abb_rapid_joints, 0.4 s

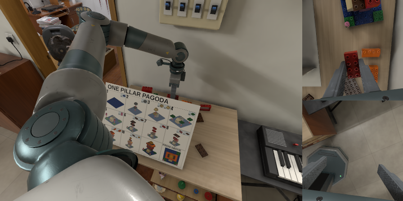R joints 102 62 -85 133 -75 98 -108, 431 -294 1103, 0 0 -100, 0 -100 0, 128. L joints 102 66 -119 103 -89 71 -14, 555 456 917, 0 -1 -100, 77 64 -1, 30. Torso joints 743. Base. Head 52 45. Camera 105 65 1471, 43 56 -71, 79 -61 0
T_ROB_R: MoveAbsJ [101.9,61.7,-84.6,132.6,-74.9,97.7,-107.7], vmax, fine, tool0;
T_ROB_R: g_MoveTo 128.0;
T_ROB_L: MoveAbsJ [101.6,65.5,-118.5,102.6,-88.8,71.1,-14.5], vmax, fine, tool0;
T_ROB_L: g_MoveTo 30.3;
Set_torso [743.4];
Set_base [0.0,0.0,0.0];
Set_head [52.5,44.9];

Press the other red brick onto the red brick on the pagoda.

T_ROB_R: MoveAbsJ [101.7,61.6,-84.7,132.7,-75.3,97.5,-107.7], vmax, fine, tool0;
T_ROB_L: MoveAbsJ [102.3,77.2,-116.6,96.4,-89.0,75.2,-29.7], vmax, fine, tool0;
T_ROB_L: g_MoveTo 0.4;
Set_torso [746.6];
Set_head [52.4,44.9];
